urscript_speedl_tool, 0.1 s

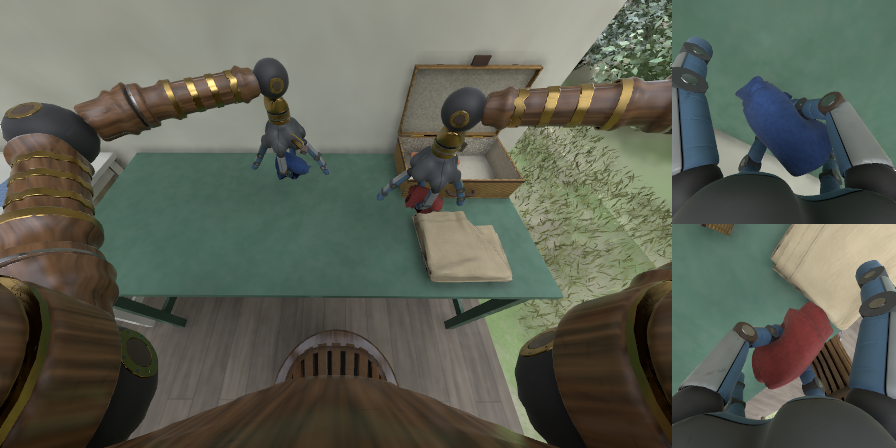R 259 534 446, 0 100 0, -9 0 -100, 12, tips 0 -14 179, 122 0 174, -3 17 180, -121 0 175. L -155 534 582, 0 100 0, -9 0 -100, 21, tips 0 20 177, 121 0 174, 1 -21 176, -126 0 173. Base. Head 0 56. Camera 1551, 0 83 55, 100 0 0

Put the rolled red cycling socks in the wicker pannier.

speedl(in_tool([0.000, 0.000, 0.000, 0.00, 0.00, 0.00]), a=5) # right
rq_move(255) # right
set_thumb([0.000, 0.000, 0.000]) # right
set_index([0.000, 0.000, 0.000]) # right
set_middle([0.000, 0.000, 0.000]) # right
set_ring([0.000, 0.000, 0.000]) # right
speedl(in_tool([0.000, 0.000, 0.000, 0.00, 0.00, 0.00]), a=5) # left
rq_move(231) # left
set_thumb([0.000, 0.000, 0.000]) # left
set_index([0.000, 0.000, 0.000]) # left
set_middle([0.000, 0.000, 0.000]) # left
set_ring([0.000, 0.000, 0.000]) # left
set_base([0.000, -0.046, 0.00])
set_head([0.00, 0.00])
